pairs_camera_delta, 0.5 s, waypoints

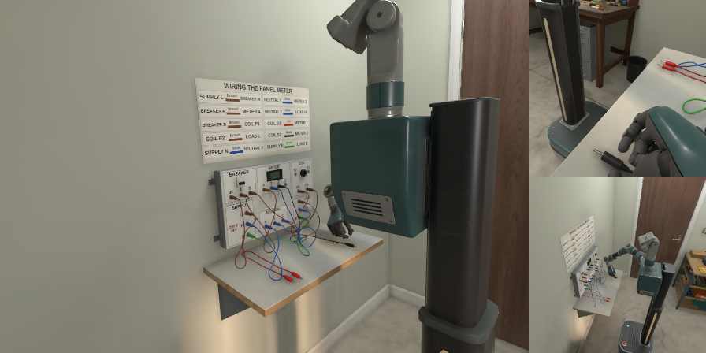R 353 254 1126, 45 87 -18, -60 15 -78, 12, tips 17 28 106, 17 66 108, 7 44 74, -10 40 66, -21 39 60. Base. Camera 474, -6 -99 -15

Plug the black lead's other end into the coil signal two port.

position x=-4 y=+34 z=-10 grip=+1 thumb thumb_x=+0 thumb_y=-1 thumb_z=+0 index index_x=+0 index_y=+0 index_z=+0 middle middle_x=+0 middle_y=-1 middle_z=+0 ring ring_x=+0 ring_y=+0 ring_z=+0 little little_x=+0 little_y=+0 little_z=+0 | base forward=+0 left=+0 turn_left=+0.0
